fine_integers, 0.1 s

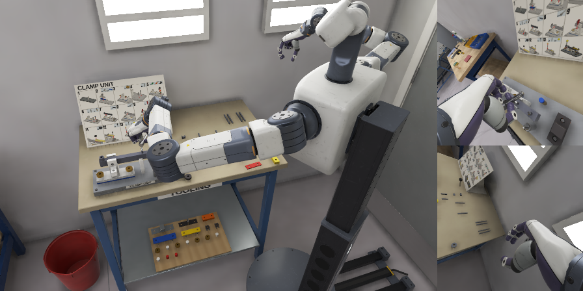R 450 -401 386, 0 -1 -100, 99 17 0, 36, tips 15 21 124, 24 72 125, 6 72 125, -10 40 66, -22 39 59. L 651 315 176, -2 -3 -100, -86 -50 3, 0, tips 18 -35 105, 19 -55 108, 6 -45 63, -10 -42 56, -22 -42 51. Base. Camera -261 879 1015, 51 -58 -63, -74 -67 2
44958,-40074,38575,20179,23991,-47,3560,1474,2147,12439,2380,7205,12520,648,7209,12539,-990,4044,6575,-2158,3887,5925,65114,31475,17636,26916,-15503,-60,0,1799,-3512,10541,1881,-5481,10774,640,-4532,6259,-1035,-4221,5605,-2207,-4214,5050,0,0,0

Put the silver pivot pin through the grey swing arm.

44950,-40081,38557,20179,23990,-56,3575,1476,2070,12437,2381,7201,12522,651,7203,12542,-993,4048,6577,-2133,3881,5927,65456,36266,17836,28216,-13267,-253,0,1865,-3985,10287,1987,-4924,10468,642,-4534,6252,-1055,-4240,5597,-2168,-4216,5033,3,11,1
